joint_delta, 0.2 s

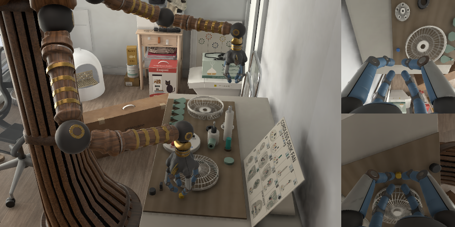R joints 74 54 -112 101 50 -79 -80, 555 -348 848, 0 0 -100, -45 89 1, 33, tips 0 -26 179, 26 0 178, 0 26 179, -26 0 179. L joints 47 63 -79 68 61 -89 64, 790 406 1000, 0 0 -100, -70 -71 0, 33, tips 0 26 179, 26 0 178, 0 -26 178, -27 0 178. Torso joints 534. Base. Camera 623 -1470 1886, -9 85 -52, 99 10 0

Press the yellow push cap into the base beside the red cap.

R497494496488495508497499i500500500m500500500r500500500 L500500500500500500500501t500500500i500500500m500500500r500500500 B500500500
